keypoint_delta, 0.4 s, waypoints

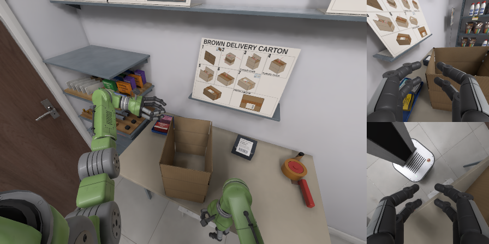R 112 710 154, -19 98 -10, -49 0 87, 30, tips 18 -25 147, 18 22 147, -18 21 147, -18 -21 147. L -100 433 550, 96 28 6, 2 13 -99, 30, tips 19 25 147, 18 -21 147, -18 -21 147, -18 22 147. Base. Camera 785, 0 68 73, 100 0 0

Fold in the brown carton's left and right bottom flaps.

R410429491464501562489487538t500506498i500493498m500493498r500507498 L574451523479543567474531533t500494499i500507498m500507498r500493498 B500500500
